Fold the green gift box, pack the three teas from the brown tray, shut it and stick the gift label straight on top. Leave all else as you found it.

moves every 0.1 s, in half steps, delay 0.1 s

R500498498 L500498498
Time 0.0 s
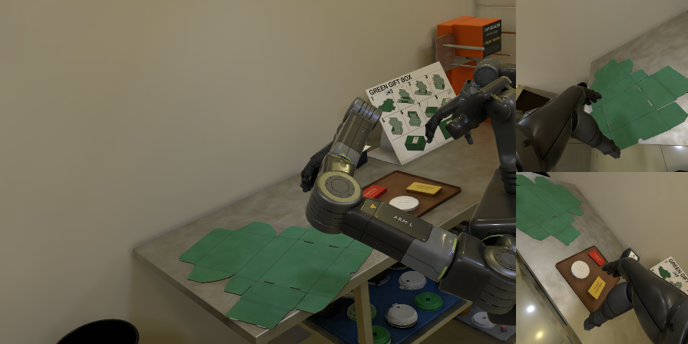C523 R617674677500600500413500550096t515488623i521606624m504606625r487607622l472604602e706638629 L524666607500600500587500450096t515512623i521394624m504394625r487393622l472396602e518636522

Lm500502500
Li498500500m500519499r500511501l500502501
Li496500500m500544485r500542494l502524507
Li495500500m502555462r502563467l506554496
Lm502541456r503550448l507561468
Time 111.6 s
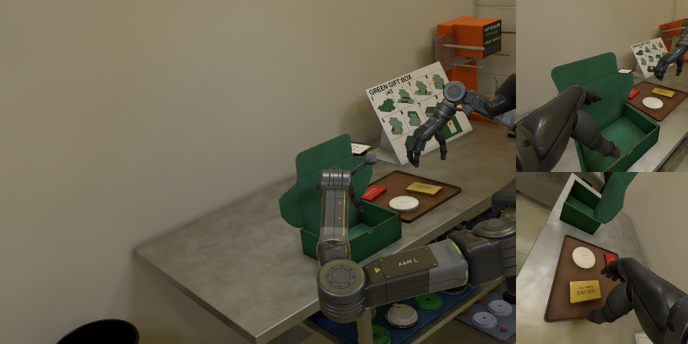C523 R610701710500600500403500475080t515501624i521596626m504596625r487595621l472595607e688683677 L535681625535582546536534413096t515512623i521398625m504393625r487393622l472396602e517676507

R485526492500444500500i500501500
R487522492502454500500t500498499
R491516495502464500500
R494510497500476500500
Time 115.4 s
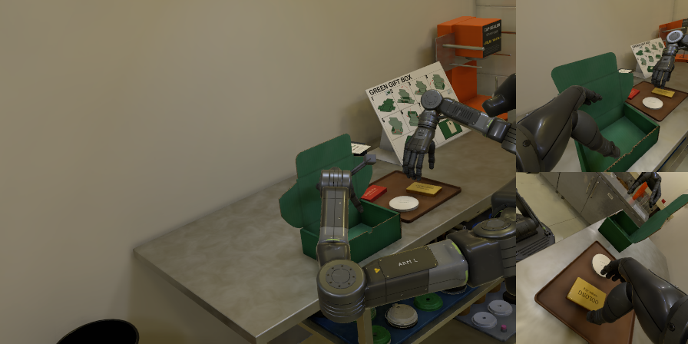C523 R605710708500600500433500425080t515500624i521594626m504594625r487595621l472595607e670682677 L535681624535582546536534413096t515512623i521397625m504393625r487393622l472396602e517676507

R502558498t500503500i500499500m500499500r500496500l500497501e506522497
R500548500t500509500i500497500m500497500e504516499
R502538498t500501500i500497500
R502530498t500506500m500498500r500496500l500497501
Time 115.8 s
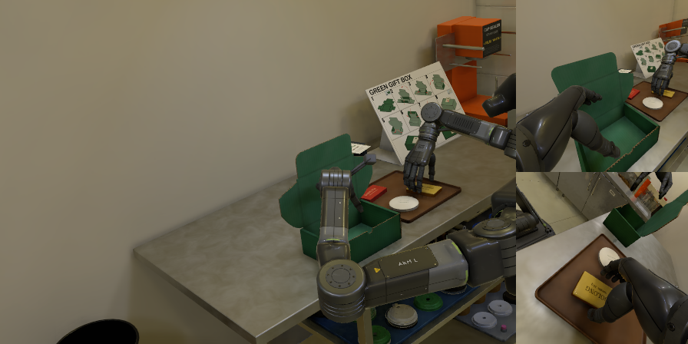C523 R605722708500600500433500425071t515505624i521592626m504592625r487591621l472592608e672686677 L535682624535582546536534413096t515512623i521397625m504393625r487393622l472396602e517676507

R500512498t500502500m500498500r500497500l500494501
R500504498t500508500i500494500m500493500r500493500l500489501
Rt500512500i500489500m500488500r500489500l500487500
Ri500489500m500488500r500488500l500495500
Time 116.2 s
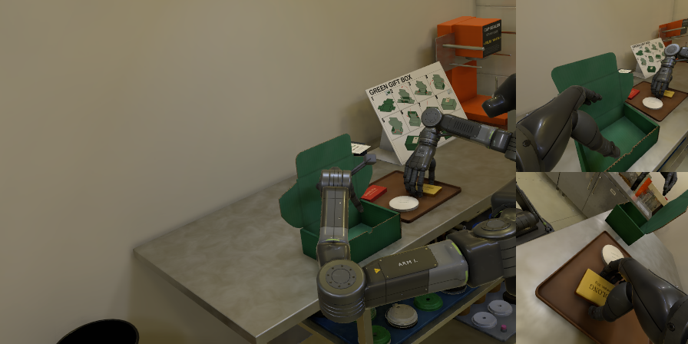C523 R605725708500600500433500425062t515510624i521587626m504587625r487585621l473583609e672688676 L535681624535582546536534413096t515512623i521397625m504393625r487393622l472396602e517676507

Rt500499500i500489500m500489500r500498500l500495500
Rt500504500i500500499m500501500r501500500l500502500
Rt500513499i500499500m500501500r501499500
Rt501523497i500498499m500501499r500498500
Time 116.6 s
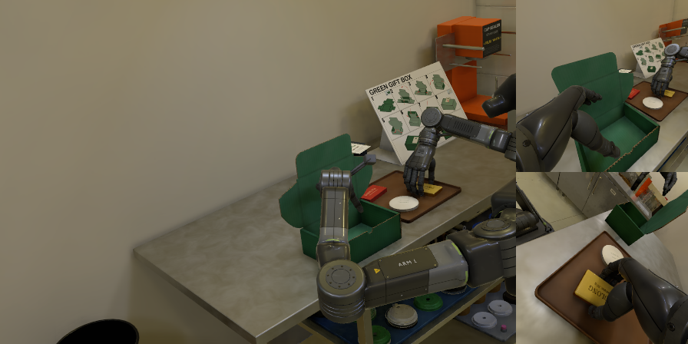C523 R605725708500600500433500425055t515509625i521580626m504579625r487580622l472578609e672688676 L535681624535582546536534413096t515512623i521397625m504393625r487393622l472396602e517676507

Rt500519498i500494500m500498500
R500496498t500518497i500491499m500494499l500498500
R500480498i500490499m500493499
R501460496
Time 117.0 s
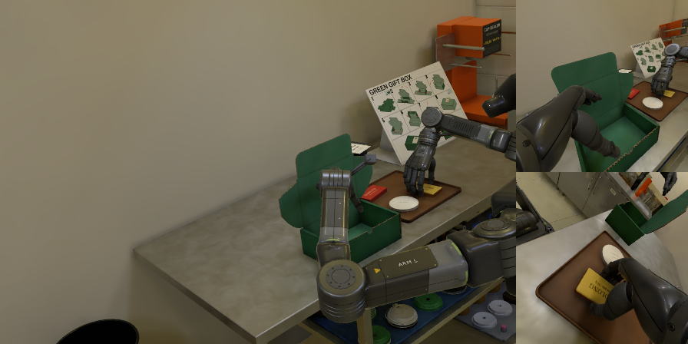C523 R605725708500600500433500425053t516514624i521583625m504582625r487582622l472579609e672688676 L535682625535582546536534413096t515512623i521397625m504393625r487393622l472396602e517676507

R505440493
R510430487
R517426476
R522428467
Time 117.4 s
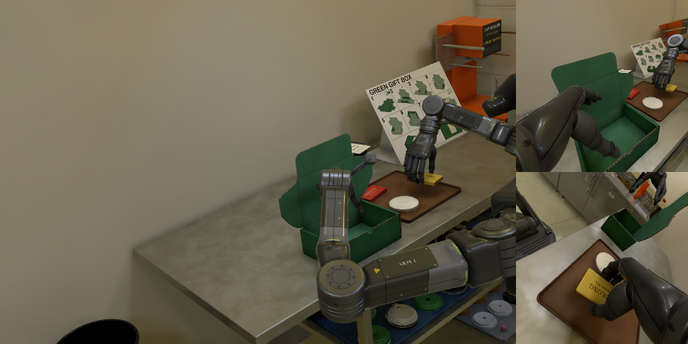C523 R606713707500600500433500425053t516514624i521582625m504582625r487581622l472578609e673684677 L535681624535582546536534413096t515512623i521397625m504393625r487393622l472396602e517676507

R518438458
R504450452500502500500
R483466445500504500500t498518497e508494501
R466478439498504500500e496498499
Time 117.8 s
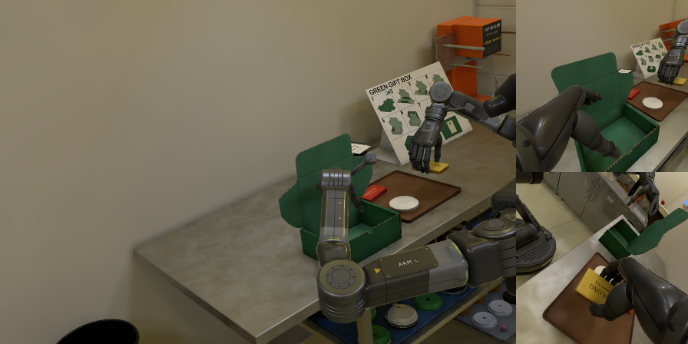C523 R608701698500600501433500426053t516514624i521582625m504582625r487581622l472578609e679682678 L535681624535582546536534413096t515512623i521396625m504393625r487393622l472396602e517676507

R449484427498506500500e482502500
R438486415500506500500
R433486411500508500500
R431486410500508500500
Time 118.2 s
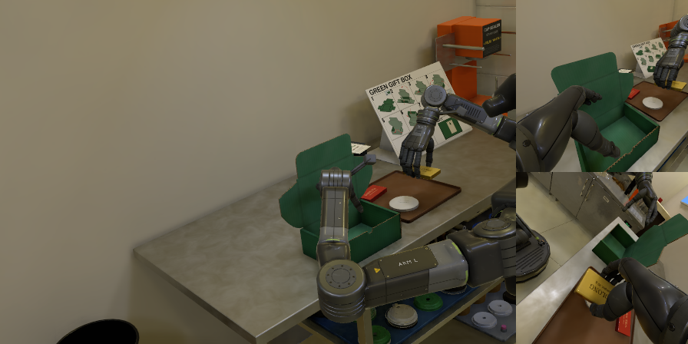C523 R596698682500600501430501429053t515514624i521582625m504582625r487582622l472578609e676682678 L535682625535582546536534413096t515512623i521396625m504393625r487393622l472396602e517676507

R427486410500508500500
R425488412500506502500
R419492421500506502500e437494488
R413496426500506502500e428488483
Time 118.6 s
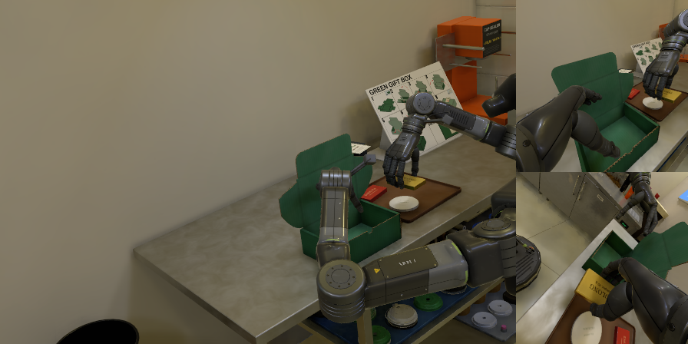C523 R583696666501600500426501432053t515514624i521582625m504582625r487582622l472578609e665683676 L535681624535582546536534413096t515512623i521396625m504393625r487393622l472396602e517676507

R408498434500506500500
R407502440500506500500
R405502441500506502500
R405504441
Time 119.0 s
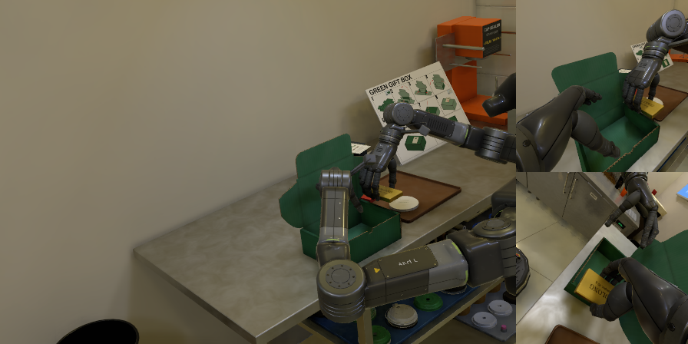C523 R560696650501600500423501436053t515514624i521582625m504582625r487582622l472578609e648680671 L535682624535582546536534413096t515512623i521396625m504393625r487393622l472396602e518676507

R407502442500504502500
R407502442500506502500
R414502449
R425500454502504502500e436476447
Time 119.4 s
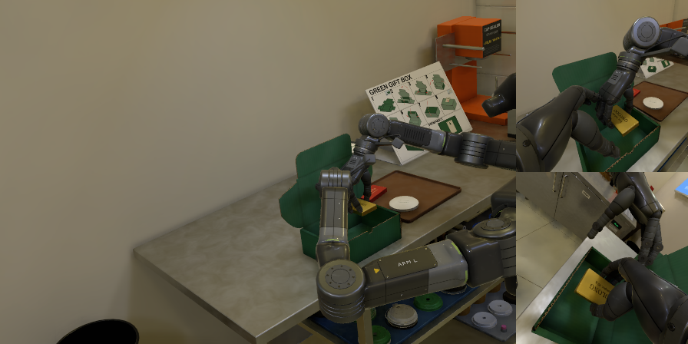C523 R540697639501600499420500439053t515514624i521582625m504582625r487582622l472578609e631678661 L534681624534582547537534413096t515512623i516396624m504393625r487393622l472396602e518676507

R441496456t502518497r500498500e446474453
R455494460504498499500e451474455 Li512500501
R474490470 Li510504502m508498502
R487488474 Li510506503m510497503l500502501
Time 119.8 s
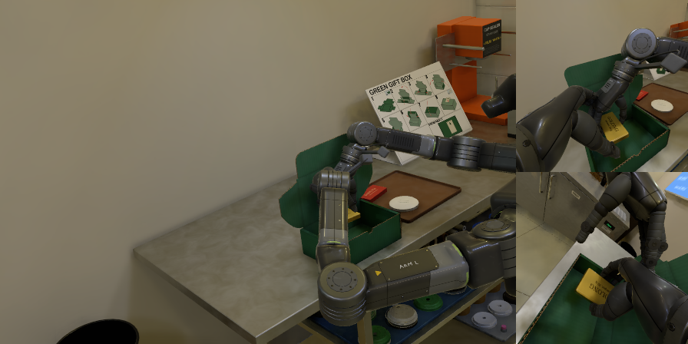C523 R531699635497600497418496443053t516514624i521582625m504582625r487582622l472578609e623677655 L530680623531581550542536416096t515512623i515390622m496396623r485393622l472396602e518676504

Li507507503m512497503
Li507508503m513496503
Li507509503m514496503
Lm515495503
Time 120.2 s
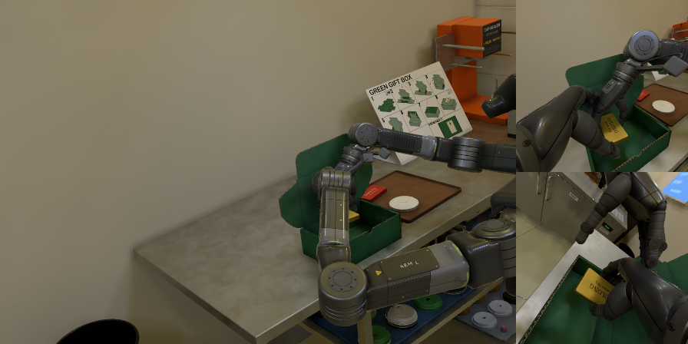C523 R530699634495600495418493444053t516514624i521582625m504582625r487582622l472578609e624678656 L530679623530581551543536417096t515512623i520391623m496397624r485394622l472397603e518676504

Li506509503m516494502
Li505509503m517493502
Li504510503
Lm518492501
